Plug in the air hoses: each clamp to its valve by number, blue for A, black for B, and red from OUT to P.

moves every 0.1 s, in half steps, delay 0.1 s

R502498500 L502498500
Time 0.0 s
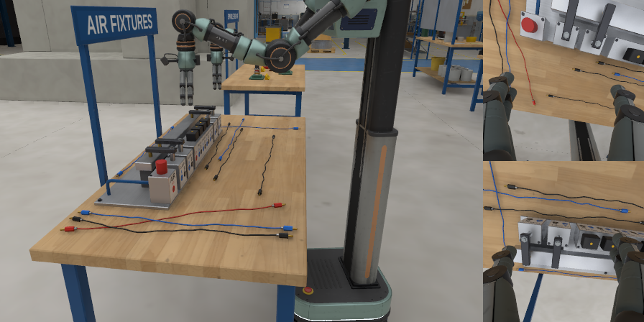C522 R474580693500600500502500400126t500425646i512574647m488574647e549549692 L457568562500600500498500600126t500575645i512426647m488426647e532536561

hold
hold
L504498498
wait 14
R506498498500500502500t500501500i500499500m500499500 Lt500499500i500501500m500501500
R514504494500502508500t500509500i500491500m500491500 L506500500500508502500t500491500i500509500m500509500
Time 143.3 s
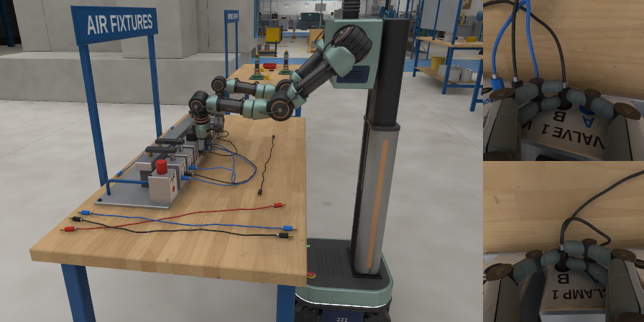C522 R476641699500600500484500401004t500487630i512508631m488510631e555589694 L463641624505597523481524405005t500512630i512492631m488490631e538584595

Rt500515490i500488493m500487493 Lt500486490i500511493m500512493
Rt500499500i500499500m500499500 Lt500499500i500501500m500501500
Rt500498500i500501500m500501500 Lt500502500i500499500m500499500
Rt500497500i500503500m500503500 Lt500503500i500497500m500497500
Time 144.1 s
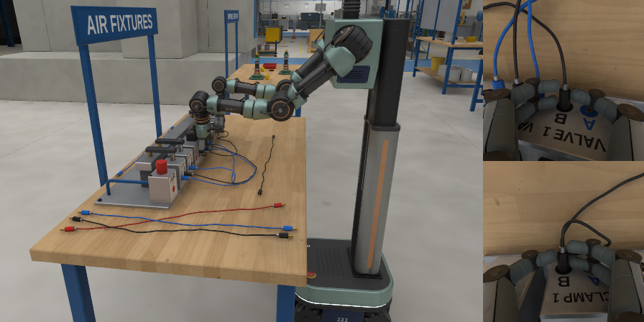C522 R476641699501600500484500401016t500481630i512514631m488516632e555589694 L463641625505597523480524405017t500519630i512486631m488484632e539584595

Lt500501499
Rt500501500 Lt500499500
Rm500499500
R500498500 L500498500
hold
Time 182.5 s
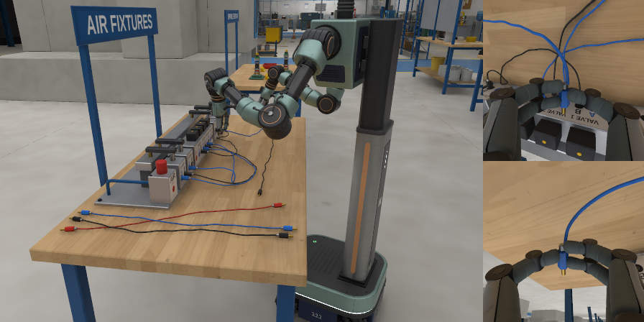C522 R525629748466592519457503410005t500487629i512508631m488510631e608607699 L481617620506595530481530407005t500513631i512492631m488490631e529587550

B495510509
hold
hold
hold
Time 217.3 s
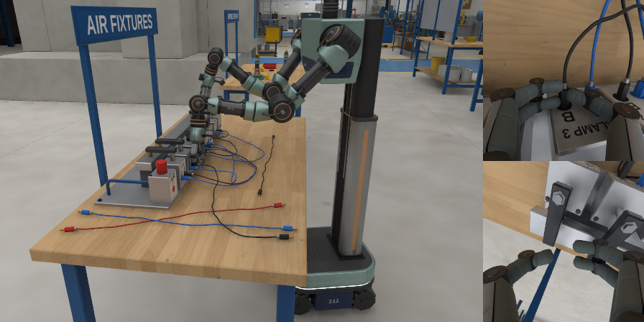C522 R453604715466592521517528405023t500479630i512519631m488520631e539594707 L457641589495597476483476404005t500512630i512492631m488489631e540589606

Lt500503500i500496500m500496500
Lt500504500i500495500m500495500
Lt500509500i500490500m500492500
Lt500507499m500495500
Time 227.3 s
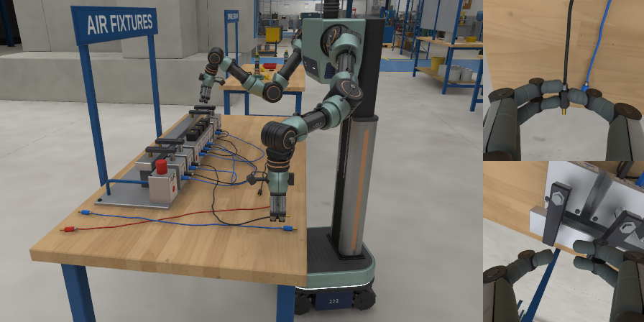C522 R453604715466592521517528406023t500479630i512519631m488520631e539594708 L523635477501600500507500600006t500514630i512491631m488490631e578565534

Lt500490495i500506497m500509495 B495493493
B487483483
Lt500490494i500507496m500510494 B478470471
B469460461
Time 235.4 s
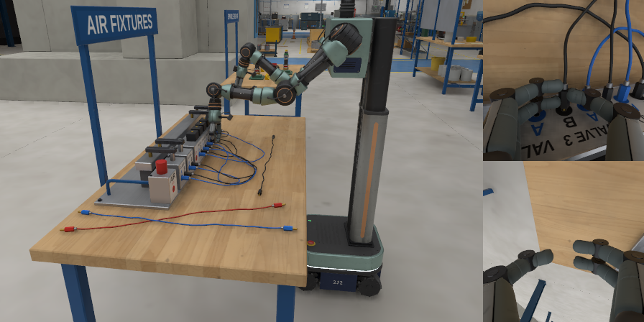C522 R495604783472592529494528404023t500479630i512519631m488520631e576594755 L470641657497596471482471406005t500512630i512492631m488489631e549584658

L462494507t500474478i500522484m500524485
L458492507
hold
hold
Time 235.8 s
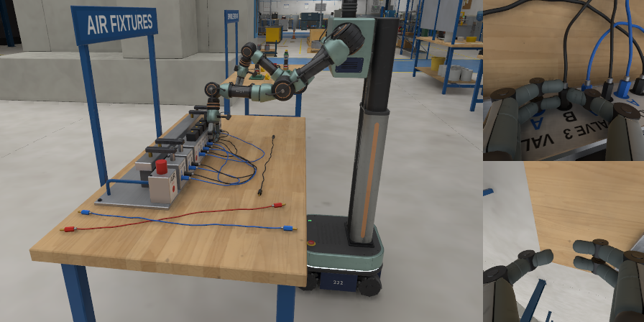C522 R496603783472592529494528404023t500479630i512519631m488520631e576594755 L468641657497596471482471406004t500512630i512492631m488490631e546580658

hold
L472494505
L484496503
L496498500
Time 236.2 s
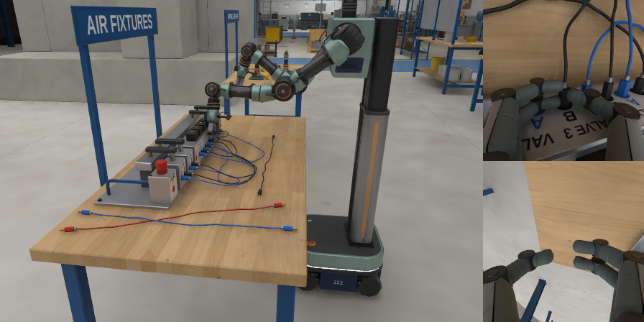C522 R496603783472592529494528404023t500479630i512519631m488520631e576594756 L468641658496596471482471406004t500512630i512492631m488490631e547582658

L506498500
L506498500
hold
hold
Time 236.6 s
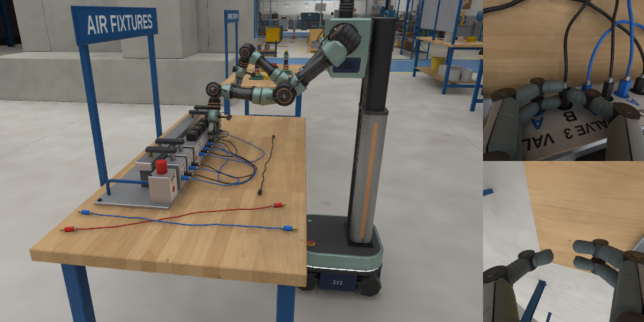C522 R494604783472592529494528404023t500479630i512519631m488520631e576594756 L468641658495596471482471406004t500512631i512492631m488490631e550585658

hold
hold
L506498500
Lt500485490i500512493m500513493
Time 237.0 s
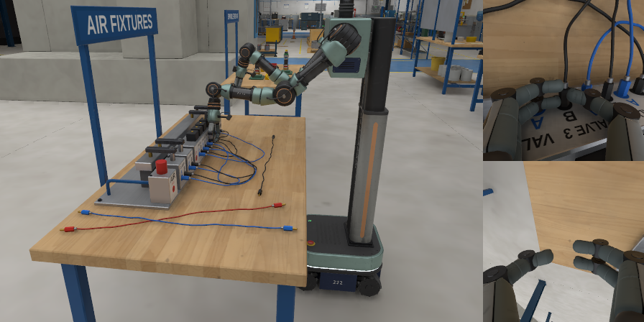C522 R494604783472592529494528404023t500479630i512519631m488520631e576594755 L468641658495596471482471406004t500512631i512492631m488490632e550585658

L506500500t500500499i500501500m500501500
Lt500502500i500499500m500499500
Lt500503500i500497500m500497500
Lt500503500i500495500m500496500
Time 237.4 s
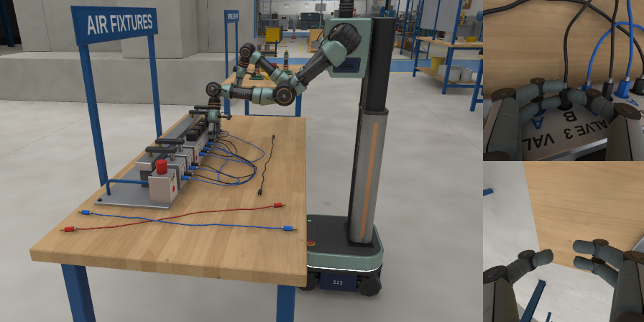C522 R494604783472592528494528404023t500479630i512519631m488520631e577594755 L469641658495596471482471406006t500514631i512492632m488490632e550585658

Lt500507499i500491499m500492499
Lt500509499i500490499m500492499
Lt500506499m500494499
Lt500501500i500496500
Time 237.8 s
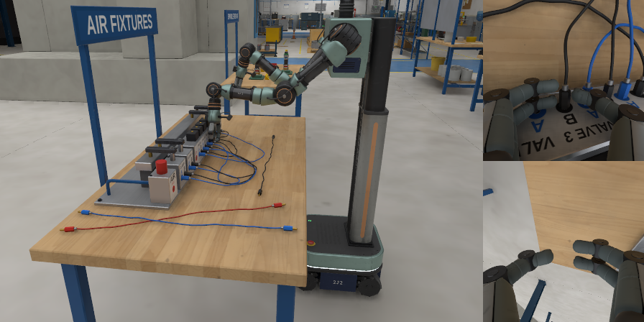C522 R494604783472592528494528404023t500479630i512519631m488520631e577594755 L469641658496596471482471406019t500520630i512485631m488483631e550585658

Lt500498500m500499500
hold
L500496500
hold
L500496500
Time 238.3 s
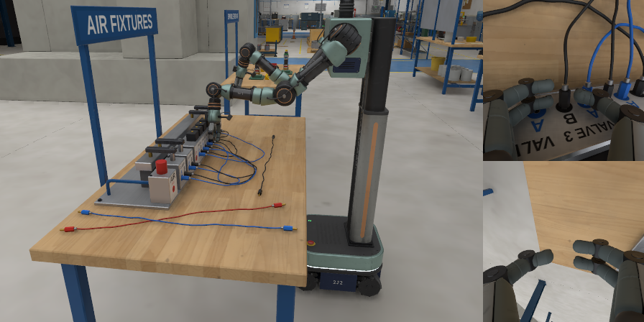C522 R494604783472592529494528404023t500479630i512519631m488520631e577594755 L469641658496596471482471406023t500521630i512481631m488480631e550585658

L502492502
L502482504
L506468508
L512454510
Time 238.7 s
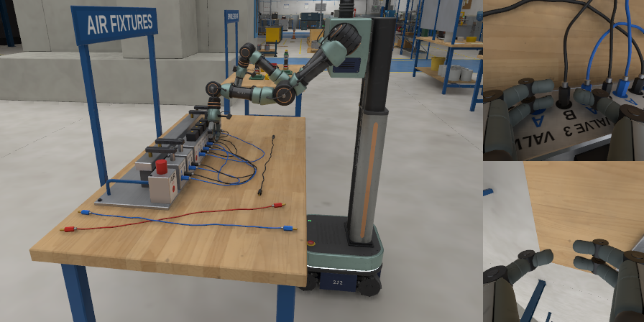C522 R494604783472592529494528404023t500479630i512519631m488520631e577594755 L469639658496596471482471406023t500521630i512481631m488480631e549585658

L520446499
L525440483502496504500
L526444455504492510500
L523450429509488516500
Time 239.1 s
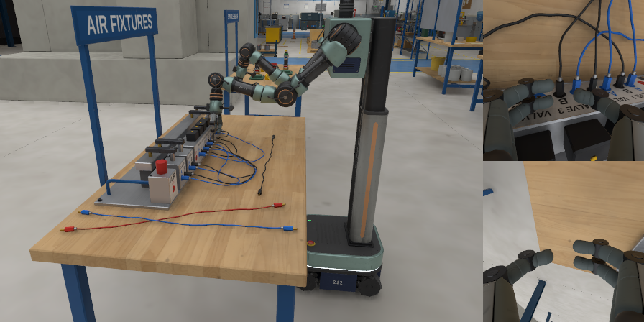C522 R494604783472592528494528404023t500479630i512519631m488520631e577594755 L472629658495596472484471406023t500521630i512481631m488480631e552587658

L521454407513484518500
L518458399513480516500
L516460395514478513500
L516460395514478511500
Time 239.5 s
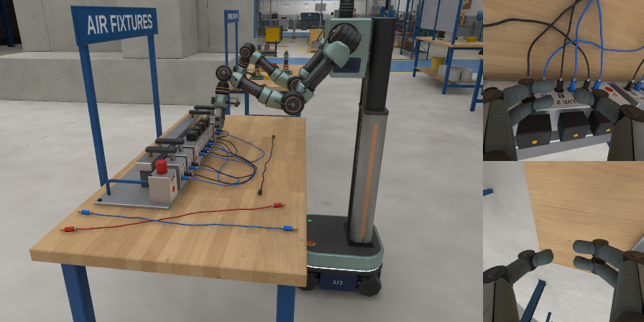C522 R494604783472592528494528404023t500479630i512519631m488520631e576594755 L476620641486597478497477403023t500521630i512481631m488480631e557593643

L516458395514478511500
L516458395516476511500
L514460399516476509500
L515460403516478507500
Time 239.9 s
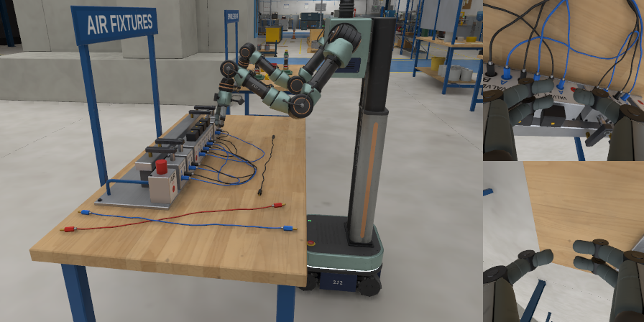C522 R494604783472592528494528404023t500479630i512519631m488520631e576594755 L479611619480597486515488402023t500521630i512481631m488480631e560591617

L513466419512482508500
L510476444508486506500
L507484468506492504500
hold
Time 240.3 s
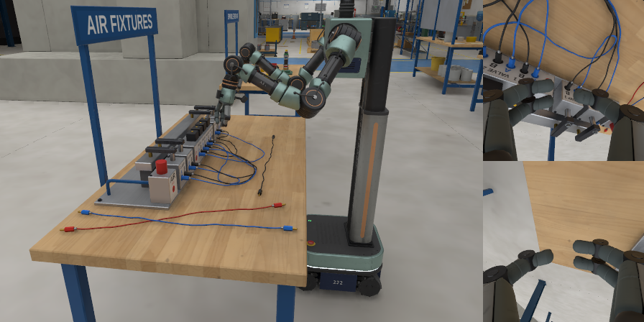C522 R494604783472592529494528404023t500479630i512519631m488520631e576594755 L481605602477597491529498404023t500521630i512481631m488480631e566582596

hold
L502498502
hold
B500502499
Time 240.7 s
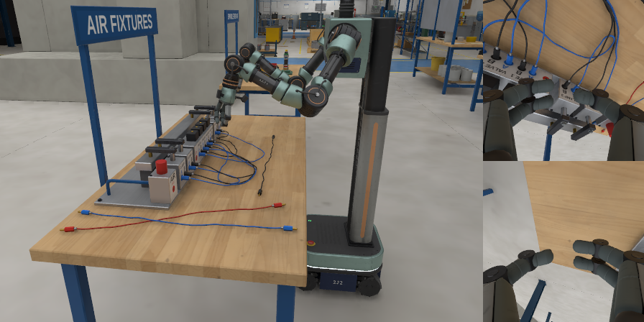C522 R494604783472592529494528404023t500479630i512519631m488520631e576594755 L481604600476597493530500404023t500521630i512481631m488480631e567580594

B501507497
B502515493
B503523489
B504531485
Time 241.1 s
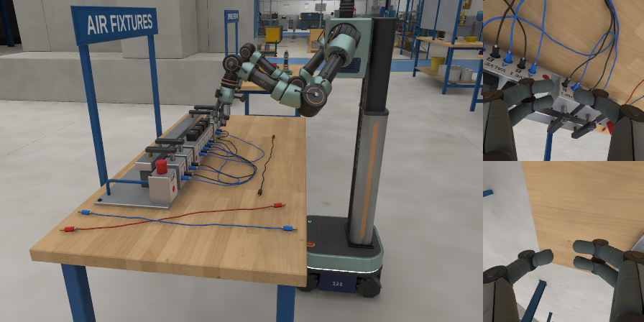C522 R495604782472592529493528404023t500479630i512519631m488520631e576594753 L479604599476597493528500404023t500521630i512481631m488480631e565580592

B506539482
B507546479
B508552476
B509557472
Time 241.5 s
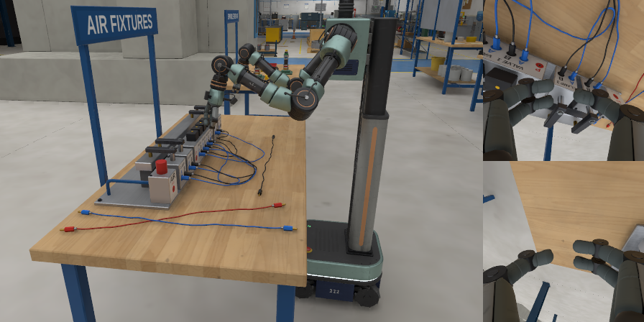C522 R494604773474592530488528405023t500479630i512519631m488520631e574594742 L468604591476597494523500403023t500521630i512481631m488480631e555580581

B510560471
B511565469
B511568468
B511571466
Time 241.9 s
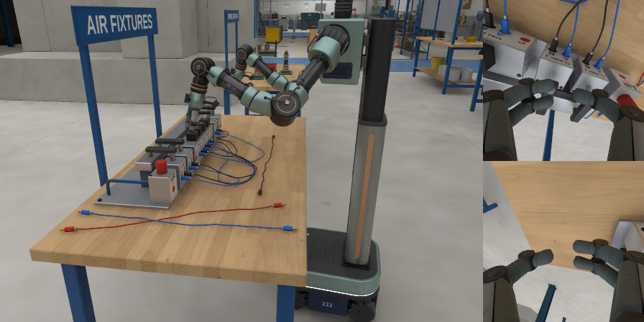C522 R492604759477592532479528406023t500479630i512519631m488520631e570594722 L451604581476597496514500401023t500521630i512481631m488480631e537580564

B512573466
B512574465
B512573465
B511570466
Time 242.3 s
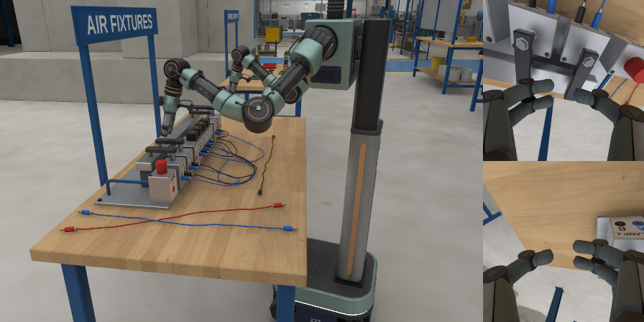C522 R489604743480592535470528409023t500479630i512519631m488520631e562594699 L429604570475597499504500400023t500521630i512481631m488480631e514580545

B512569467
B511567468
B510563470
B509558473
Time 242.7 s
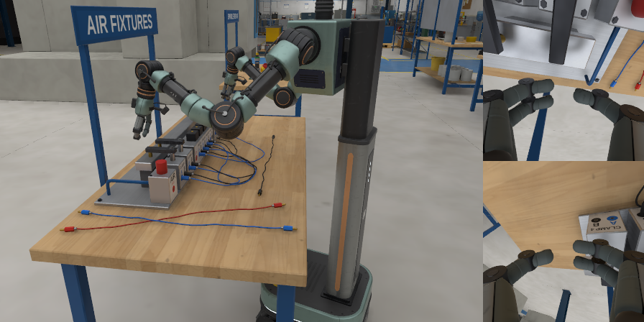C522 R484604730484592536461528412023t500479630i512519631m488520631e553594678 L409604563475597501495500400023t500521630i512481631m488480631e489580529

B508553475
B507548477
B506541480
B505534484
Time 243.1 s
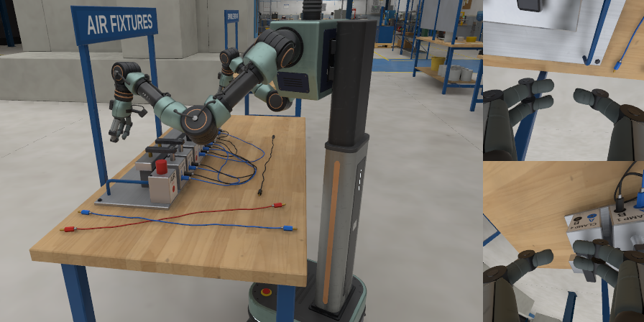C522 R480604719486592538455528415023t500479630i512519631m488520631e545594662 L393605559476597503488500401023t500521630i512481631m488480631e470580519

B504526488
B503518491
B502510495
hold
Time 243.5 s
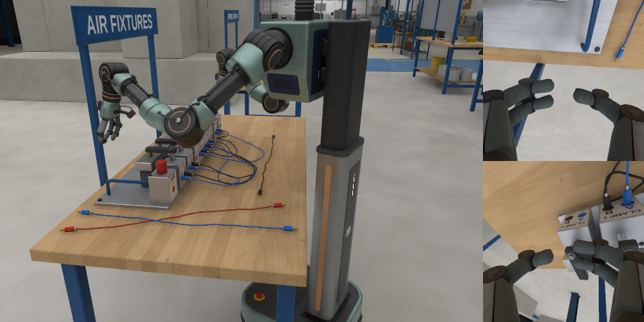C522 R477604715488592538453528417023t500479630i512519631m488520631e540594655 L385605557476597504484500401023t500521630i512481631m488480631e460580514

hold
hold
hold
hold
